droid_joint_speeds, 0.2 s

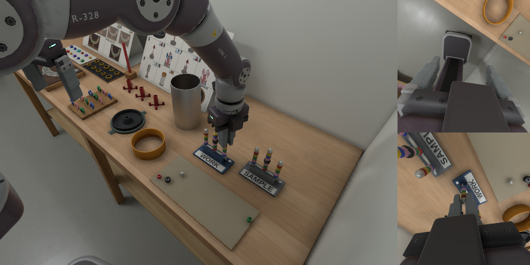R joints 26 58 24 59 -1 39 105, 505 -413 106, 0 -1 -100, -76 65 0, 12. L joints -40 23 8 109 0 39 40, 346 -53 293, 0 0 -100, 0 -100 0, 94. Torso joints 870. Base. Camera 50 -518 592, 66 27 -70, 37 -93 -1

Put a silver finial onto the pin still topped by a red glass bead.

[-0.01, 0.04, -0.02, -0.04, -0.02, 0.05, 2.01, 0.90, 0.00, 0.00, 0.00, 0.00, 0.00, 0.00, 0.00, 0.00, 0.000, 0.000, 0.000, 0.00]
